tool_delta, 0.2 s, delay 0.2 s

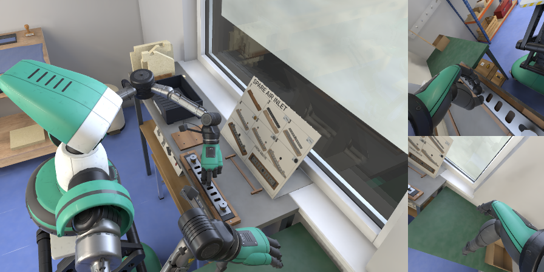R 84 647 332, 0 100 0, 92 0 39, 96, tips 15 -12 123, 21 106 124, 4 106 125, -13 107 122, -28 104 102. L 10 921 803, 0 100 1, 1 -1 100, 31, tips 15 -23 124, 24 -69 125, 6 -70 125, -10 -41 61, -22 -40 55. Base. Camera 981, 0 67 75, 100 0 0

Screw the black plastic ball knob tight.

R500500500 L501499499501500414499t500500500i500500500m500500500r500500503l501501505 B500500500
